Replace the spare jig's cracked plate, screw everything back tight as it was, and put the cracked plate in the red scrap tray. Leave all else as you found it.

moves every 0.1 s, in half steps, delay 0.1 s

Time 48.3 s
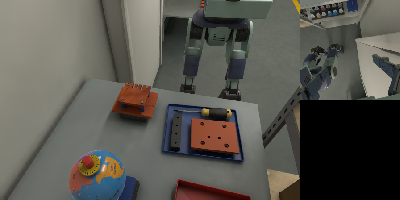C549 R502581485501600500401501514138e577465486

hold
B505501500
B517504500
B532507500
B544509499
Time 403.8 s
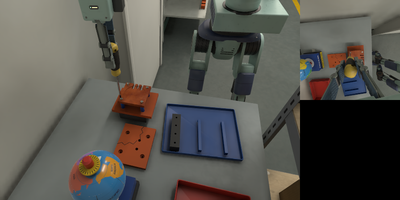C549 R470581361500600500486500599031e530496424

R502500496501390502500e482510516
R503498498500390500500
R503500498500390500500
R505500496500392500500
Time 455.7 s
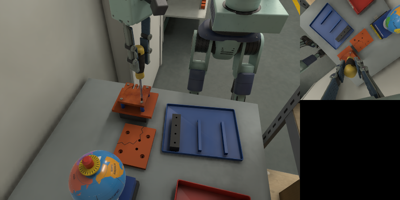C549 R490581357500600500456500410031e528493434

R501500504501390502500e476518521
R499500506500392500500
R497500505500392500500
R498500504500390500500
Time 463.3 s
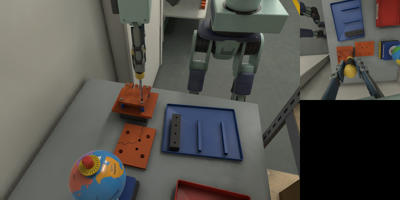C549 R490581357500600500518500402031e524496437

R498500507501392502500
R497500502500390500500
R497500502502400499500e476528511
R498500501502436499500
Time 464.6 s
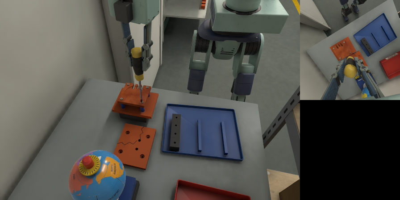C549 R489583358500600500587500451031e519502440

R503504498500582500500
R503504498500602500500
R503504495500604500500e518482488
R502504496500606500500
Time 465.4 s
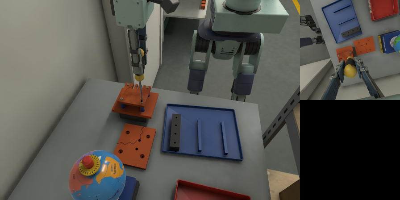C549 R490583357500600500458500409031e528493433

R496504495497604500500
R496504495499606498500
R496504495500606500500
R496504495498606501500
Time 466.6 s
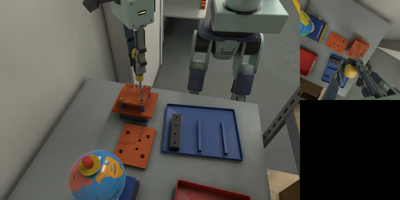C549 R488583357500600500468500595031e539488423

R498504504498604501500
R500504503498604501500
R500504503500606500500
R501504502500606500500
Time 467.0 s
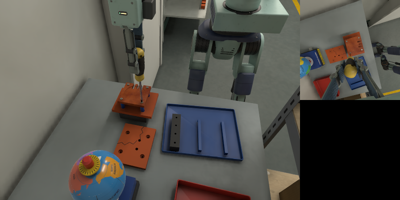C549 R487583358501600500545500589031e543487420

R502504503498604501500
R504504502498604501500e518494491
R503504500500604500500
R504504499500606500500
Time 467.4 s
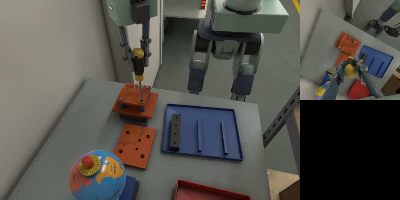C549 R488583359501600500595499530031e547486417

R504504499498604501500
R504504499498602501500
R503502498500598500500e514500489
R502496499
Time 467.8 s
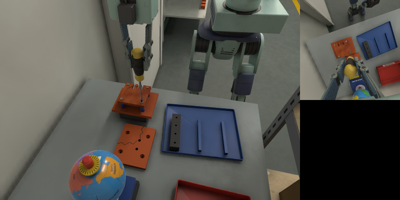C549 R489583358500600500589500455031e551485414

R500488500500498500500
R498488501498446501500
R496494501501408502500
R494500499501394502500
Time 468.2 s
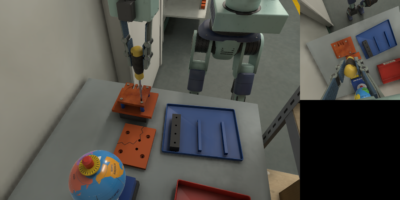C549 R489581359500600500599500487031e550485416

R496500498500392500500
R496498498500392500500
R496498498500392500500e475504517
R498500497503388500500
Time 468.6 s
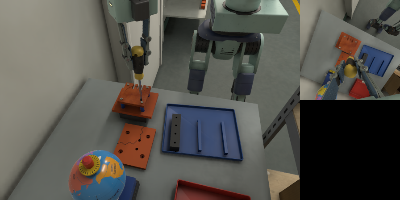C549 R488581358500600500577500564031e546485419

R498500497501390502500
R499500496500392500500
R499500496500390500500
R501500494502392499500e477510516
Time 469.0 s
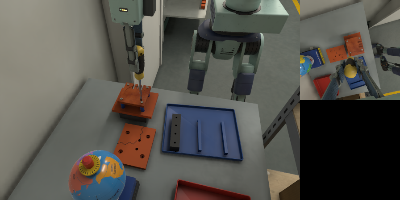C549 R487581357500600500503500600031e542486422

R502500496503392500500
R502500496501392502500
R503500495500392500500
R503500498500392500500
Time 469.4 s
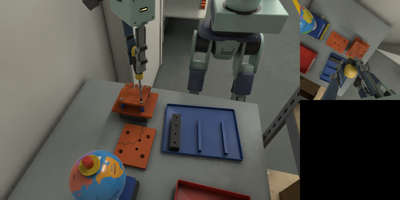C549 R488582356500600500428500569031e538488424

R503500500500392500500e479508519
R506500501500388500500
R506500501501390502500
R506500501501390502500
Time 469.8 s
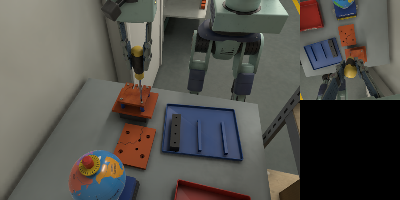C549 R489582356500600500400500494031e534490428

R506498501503390500500e476514519
R502500503503392500500
R501500504500392500500
R502500503500390500500
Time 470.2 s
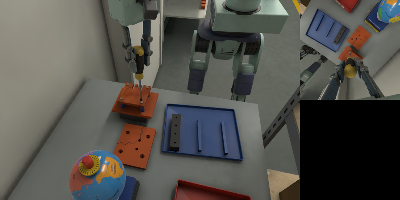C549 R490581356500600500438500422031e529492432

R502500503500390500500
R501500504501392502500e475518520
R499500506501392502500
R499500506502392499500
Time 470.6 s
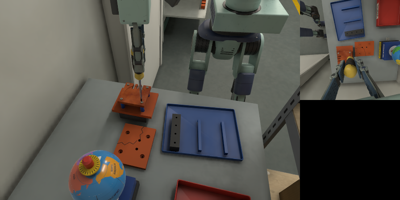C549 R490581357499600500518500402031e524496437

R498500504502392499500
R497500502500392500500
R497500502500400500500e478522515
R498500501500436500500
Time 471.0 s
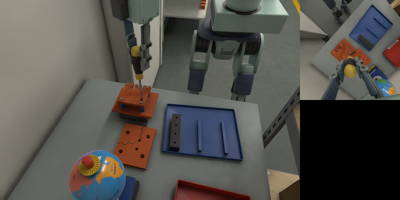C549 R489581358500600500583500445031e520501440

hold
hold
R500500500501500502500
hold
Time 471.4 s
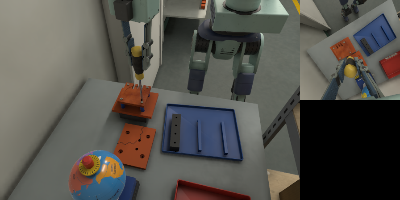C549 R489582358500600500588500453031e519501440

hold
R501502502
R500506503
R498508501
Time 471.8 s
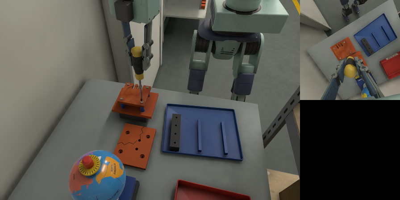C549 R489582358500600500588500453031e519501440

R500510500499506498500
R502508499500544500500
R503504498500584500500
R503504498500602500500e518482488
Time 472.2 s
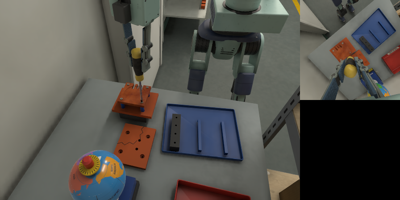C549 R490583358500600500569500427031e521499439

R502504496500606500500
R502504496500604500500
R501504494500606500500
R501504494500606500500
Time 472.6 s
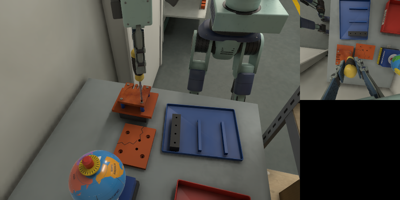C549 R490583357500600500495500400031e526495435

R499504496500604500500e518486484
R499504496500606500500
R496504495500606500500
R496504495500604500500
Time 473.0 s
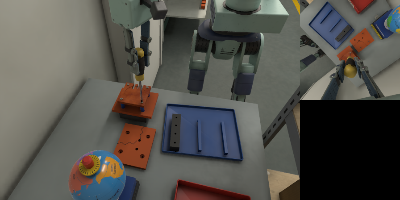C549 R490583357500600500425500434031e530492431

R498504497500606500500
R496504498498608501500e519490485
R496504498498608501500
R494504499500606500500
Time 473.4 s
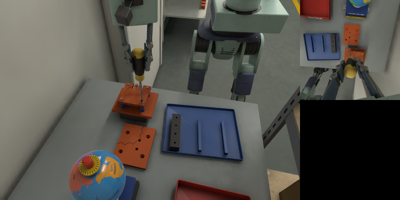C549 R489583356500600500400500508031e534490428

R494504499500606500500
R496504501500604500500
R497504502498606501500e516494488
R497504502498606501500
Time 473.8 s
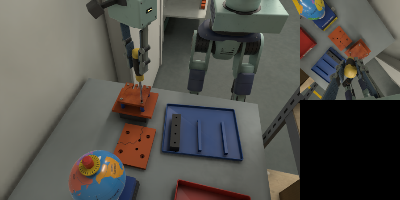C549 R488583357501600500437500578031e538488424

R497504502500606500500
R497504502500608500500
R500504503501600502500
R500504503500564503500
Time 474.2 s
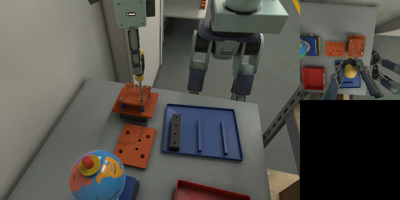C549 R488583357501600500509500600031e542487421

hold
R499504498500508500500
R499504498
hold
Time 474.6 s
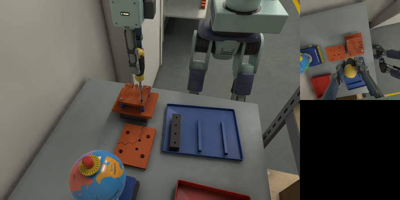C549 R487583357500600500518500598031e542487421

R500504500500508500500
R500504500500540500500
R501504502500570500500e509494495
R501504502498554501500
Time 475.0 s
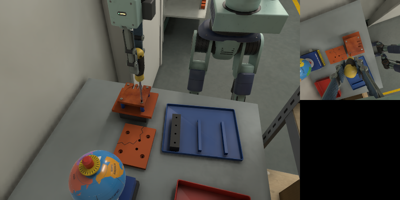C549 R488583358500600500543500590031e543486420

R500504500500522500500
R499504498500508500500
hold
R500502500
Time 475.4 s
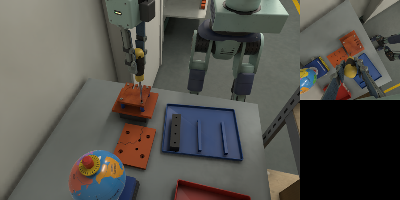C549 R488583358500600500550500587031e544486420

R500496500500496500500
R500486500500488500500
R504476499500488503500
R514474502502490506500
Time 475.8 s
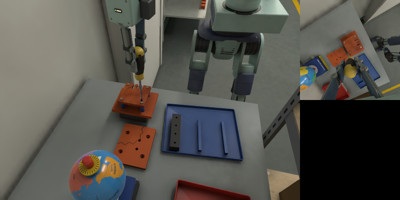C549 R488581358499600500545500589031e545485421

R538488506505490509500
R560500508506486513500
R578516512507482515500
R587530513507480515500
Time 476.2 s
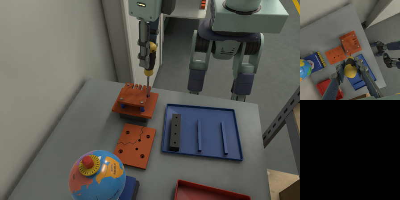C549 R500581360489599503535501594031e555478423

R587540513507482515500
R586544511507484515500
R580550511504484515500
R571554510503484513500
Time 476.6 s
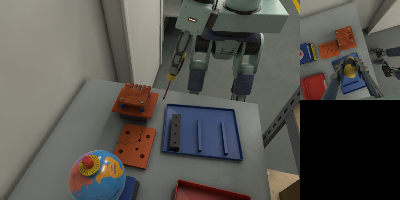C549 R519591363476597505522500598031e567473424

R552552507503486510500
R534546504502490509500e504506486
R517532502501494504500e497506490
R504518502
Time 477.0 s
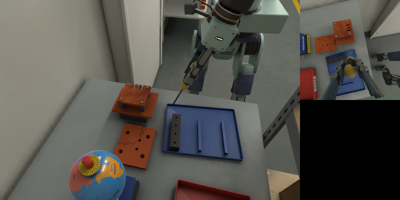C549 R527601364469595504514500599031e570474422

R500508500
hold
hold
hold
R498508501500500500505
